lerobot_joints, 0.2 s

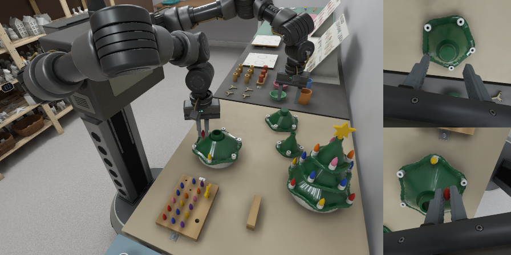R joints 113 3 -110 111 -65 16 77, 433 -26 972, -1 0 -100, -87 -50 1, 11. L joints 107 27 -126 69 -69 24 -137, 632 339 947, 0 0 -100, -100 -2 0, 56. Torso joints 719. Base. Camera 723 -514 1460, -44 64 -63, 86 51 -8
{"right_j1.pos": 113.0, "right_j2.pos": 2.7, "right_j3.pos": -109.7, "right_j4.pos": 110.7, "right_j5.pos": -64.8, "right_j6.pos": 15.5, "right_j7.pos": 77.5, "right_grip.pos": 10, "left_j1.pos": 107.3, "left_j2.pos": 27.2, "left_j3.pos": -126.1, "left_j4.pos": 69.1, "left_j5.pos": -69.1, "left_j6.pos": 24.0, "left_j7.pos": -137.4, "left_grip.pos": 51, "t1.pos": 718.8, "forward.pos": 0.0, "left.pos": 0.0, "turn_left.pos": 0.0}

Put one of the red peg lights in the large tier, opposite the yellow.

{"right_j1.pos": 112.5, "right_j2.pos": -5.1, "right_j3.pos": -107.5, "right_j4.pos": 101.1, "right_j5.pos": -66.6, "right_j6.pos": 18.7, "right_j7.pos": 85.2, "right_grip.pos": 8, "left_j1.pos": 107.3, "left_j2.pos": 27.2, "left_j3.pos": -126.1, "left_j4.pos": 69.0, "left_j5.pos": -69.1, "left_j6.pos": 24.0, "left_j7.pos": -137.4, "left_grip.pos": 51, "t1.pos": 718.9, "forward.pos": 0.1, "left.pos": 0.0, "turn_left.pos": 0.0}
